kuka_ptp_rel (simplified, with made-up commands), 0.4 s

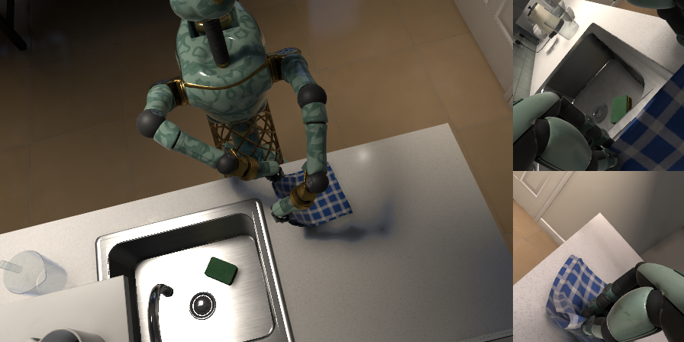R joints 132 9 46 99 -2 -24 -62, 361 61 1013, 1 9 -100, 7 99 9, 0, tips 11 33 105, 18 42 105, 4 43 105. L joints 123 5 19 58 19 -59 -90, 486 65 1014, 5 2 -100, -9 100 2, 0, tips 13 -28 104, 18 -40 105, 3 -38 106. Torso joints 706. Camera 874 36 2182, -42 -1 -91, 21 97 -11

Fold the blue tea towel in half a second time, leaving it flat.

R: PTP_REL {A1 4.10, A2 1.65, A3 5.63, A4 -2.99, A5 2.96, A6 -3.10, A7 2.86}
L: PTP_REL {A1 9.11, A2 2.83, A3 -1.26, A4 0.63, A5 -1.70, A6 -4.96, A7 2.59}
L: GRIP(0.6)
